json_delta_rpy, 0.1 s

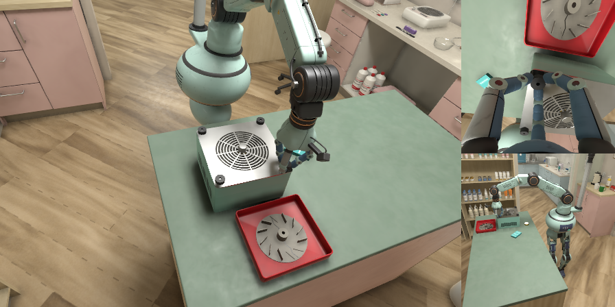R -69 -665 1005, 0 0 -100, -94 33 0, 19, tips 0 -18 146, 15 9 146, -15 9 146. Base. Camera -414 -1051 1560, 28 62 -74, 94 -34 7

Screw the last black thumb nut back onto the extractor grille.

{"arm": {"position": {"x": 0.5, "y": -0.8, "z": 0.0}, "rotation": {"roll": 0.2, "pitch": -0.2, "yaw": -11.9}, "grip": 0.03}}
